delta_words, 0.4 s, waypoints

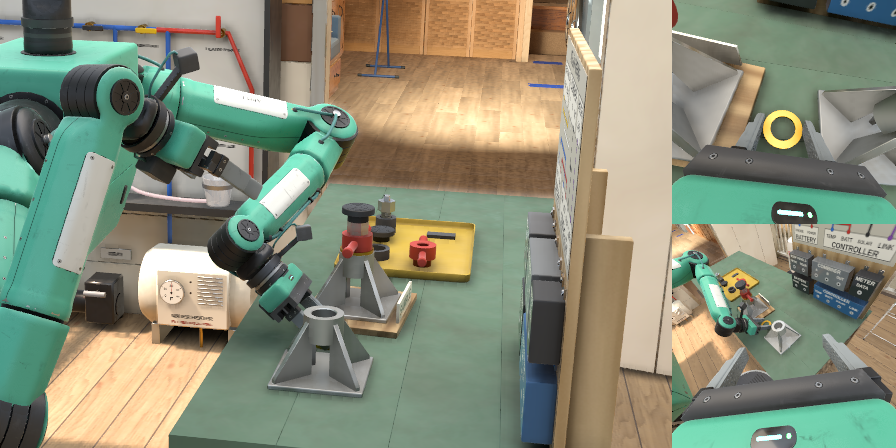R -134 340 1357, 57 57 58, 70 2 -71, 110. L 10 672 1678, 73 67 -13, -18 1 -98, 57. Camera 1559, 1 28 96, 100 -3 0

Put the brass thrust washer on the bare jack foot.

R right 0 tipaway 0 L right 21 up 137 near 6 tipnear 14 ccw 12 tipleft 18 close 12
